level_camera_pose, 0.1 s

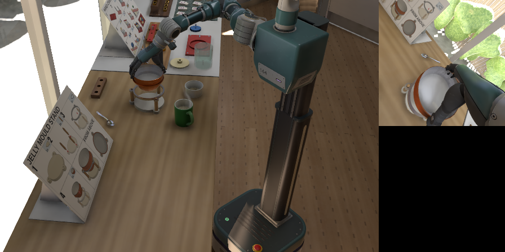R -163 1013 1607, 0 100 0, -95 0 -31, 96, tips 16 -24 117, 21 118 117, 4 114 121, -13 109 120, -28 108 100. Base. Camera 1168, 1 63 78, 100 -2 0
R459753652500600500405500469096t500500500i500500500m500500500r500500500l500500500 B500500500

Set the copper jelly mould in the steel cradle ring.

R459753651t495521506i498475508m500486503r502492502
